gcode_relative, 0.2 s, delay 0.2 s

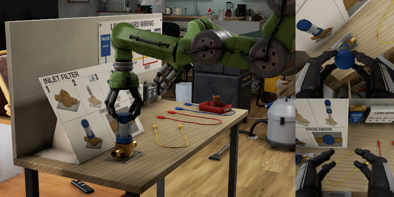R 597 -113 198, 57 2 -82, 4 -100 0, 50, tips 18 -33 147, 18 33 147, -18 32 146, -18 -33 146. L 599 156 140, 0 0 -100, -65 -76 0, 33, tips 19 24 146, 18 -25 146, -18 -24 146, -18 24 146. Base. Camera -163 1387 511, 47 -86 -21, -88 -48 0

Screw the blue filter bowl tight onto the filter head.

T2 G91 G1 X0.0 Y0.8 Z0.2 A0.0 B0.0 C0.9 S39.8
T2 M100 (thumb) 0.2 3.7 0.0
T2 M100 (index) 0.0 -3.3 0.5
T2 M100 (middle) 0.0 -3.7 0.5
T2 M100 (ring) 0.0 3.8 0.4
